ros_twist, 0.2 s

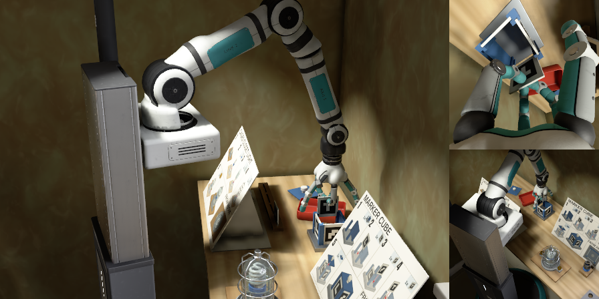R 576 35 122, 3 9 -100, 25 96 9, 2, tips 0 -9 132, 89 -29 145, 6 7 133, -6 7 133, -89 -29 145. Base. Camera -295 -1444 994, 31 87 -38, 94 -34 -2

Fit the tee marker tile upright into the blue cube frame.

twist: {linear: {x: -0.001, y: -0.002, z: -0.023}, angular: {x: 0.00, y: 0.00, z: 0.00}}
gripper: {position: 0.000}
thumb: {thumb_x: 0.000, thumb_y: 0.000, thumb_z: 0.000}
index: {index_x: 0.000, index_y: 0.000, index_z: 0.000}
middle: {middle_x: 0.000, middle_y: 0.000, middle_z: 0.000}
ring: {ring_x: 0.000, ring_y: 0.000, ring_z: 0.000}
little: {little_x: 0.000, little_y: 0.000, little_z: 0.000}
cmd_vel: {linear: {x: 0.000, y: 0.000}, angular: {z: 0.00}}
